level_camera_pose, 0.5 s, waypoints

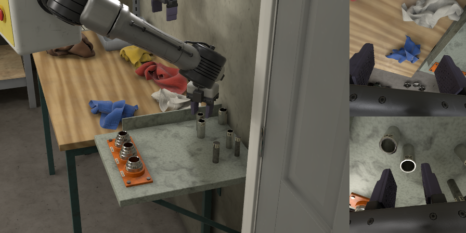R 99 956 1700, -1 100 1, 90 1 -44, 40. L -33 728 2023, 0 100 0, 51 0 -86, 94. Camera 1057, 0 50 87, 100 -1 0
R525739675499600501590501456040 L492682756500600500551500414094

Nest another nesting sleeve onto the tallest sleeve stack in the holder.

R525747675500600500590500457040
